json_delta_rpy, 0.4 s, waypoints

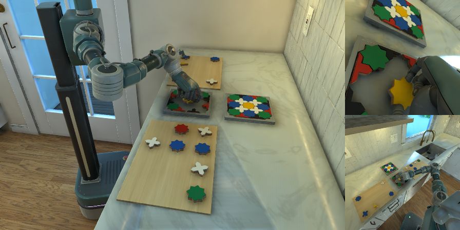R 463 -317 17, 0 0 -100, 75 -66 1, 26, tips 16 19 107, 16 75 108, 6 45 63, -10 42 56, -22 42 51. Base. Camera 246 -1253 610, 12 81 -57, 99 -16 -1

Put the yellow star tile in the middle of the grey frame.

{"arm": {"position": {"x": -0.2, "y": 0.4, "z": -6.4}, "grip": 0.25, "thumb": {"thumb_x": 0.0, "thumb_y": 0.5, "thumb_z": 0.0}, "index": {"index_x": -0.1, "index_y": -0.5, "index_z": 0.0}, "middle": {"middle_x": 0.0, "middle_y": 0.0, "middle_z": -0.1}, "ring": {"ring_x": -0.1, "ring_y": 0.2, "ring_z": -0.1}, "little": {"little_x": 0.6, "little_y": 0.0, "little_z": 0.7}}, "base": {"forward": -0.2, "left": 0.0, "turn_left": 0.0}}
